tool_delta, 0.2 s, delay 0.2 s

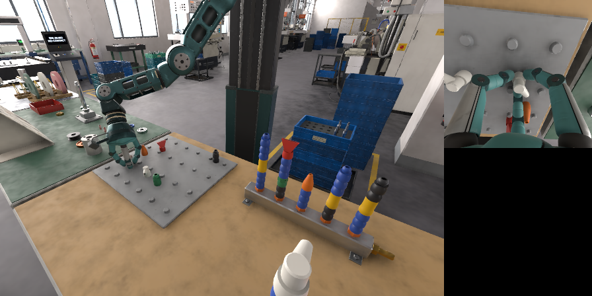R -343 422 594, 0 100 -1, -46 1 89, 19, tips 0 -16 152, 16 9 152, -16 9 152. Base. Camera 438, 0 52 85, 100 1 0

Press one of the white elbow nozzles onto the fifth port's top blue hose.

R499500493500501497484t500525485i469482477m530483478
